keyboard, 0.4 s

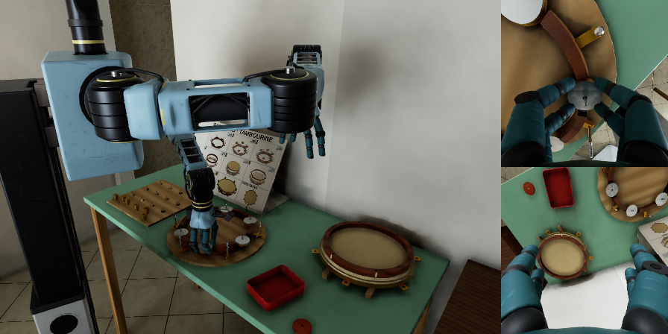R 135 287 849, 0 100 0, -46 0 89, 112, tips 19 -66 131, 19 66 131, -19 66 131, -19 -66 131. L -140 612 851, 0 100 0, -21 0 -98, 23, tips 19 20 130, 19 -19 130, -19 -20 130, -19 21 130. Base. Camera 651, 0 38 92, 100 0 0

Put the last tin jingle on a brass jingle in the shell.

L> z6 thumb 1 11 2 index -2 -18 5 middle -2 -16 4 ring -2 19 5
